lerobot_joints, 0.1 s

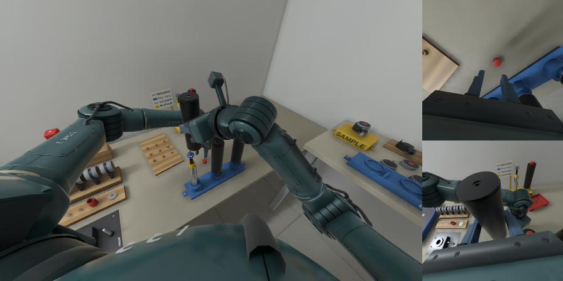R joints 51 -1 -52 118 31 -83 24, 406 158 359, 47 73 -51, 84 -54 0, 49. L joints 79 30 -101 73 -95 72 -143, 536 186 78, -1 1 -100, -13 -99 -1, 36. Torso joints 376. Base. Head 15 43. Camera 109 22 599, 70 19 -69, 26 -97 0
{"right_j1.pos": 50.7, "right_j2.pos": -0.8, "right_j3.pos": -52.0, "right_j4.pos": 117.7, "right_j5.pos": 31.3, "right_j6.pos": -82.7, "right_j7.pos": 23.5, "right_grip.pos": 44, "left_j1.pos": 78.5, "left_j2.pos": 30.3, "left_j3.pos": -100.5, "left_j4.pos": 73.1, "left_j5.pos": -95.1, "left_j6.pos": 72.3, "left_j7.pos": -142.9, "left_grip.pos": 33, "t1.pos": 376.4, "forward.pos": 0.0, "left.pos": 0.0, "turn_left.pos": 0.0, "pan.pos": 15.1, "tilt.pos": 43.4}

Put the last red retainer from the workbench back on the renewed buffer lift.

{"right_j1.pos": 49.2, "right_j2.pos": -1.8, "right_j3.pos": -54.5, "right_j4.pos": 117.4, "right_j5.pos": 28.5, "right_j6.pos": -81.5, "right_j7.pos": 24.5, "right_grip.pos": 35, "left_j1.pos": 75.7, "left_j2.pos": 26.8, "left_j3.pos": -100.7, "left_j4.pos": 66.7, "left_j5.pos": -95.3, "left_j6.pos": 69.7, "left_j7.pos": -150.3, "left_grip.pos": 33, "t1.pos": 376.6, "forward.pos": 0.1, "left.pos": -0.2, "turn_left.pos": 0.0, "pan.pos": 14.9, "tilt.pos": 43.4}
